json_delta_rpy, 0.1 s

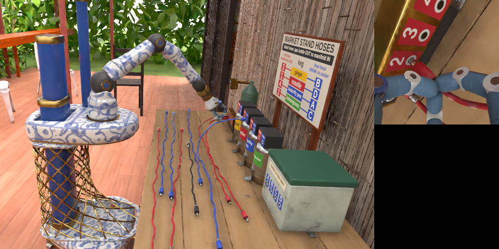R 694 224 58, 62 1 -79, -79 0 -62, 2, tips 0 -7 129, 9 2 134, -9 2 134. Base. Camera 383 -1339 606, 7 93 -36, 100 -4 7

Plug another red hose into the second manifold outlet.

{"arm": {"position": {"x": 1.2, "y": 0.2, "z": 0.1}, "grip": 0.00}}
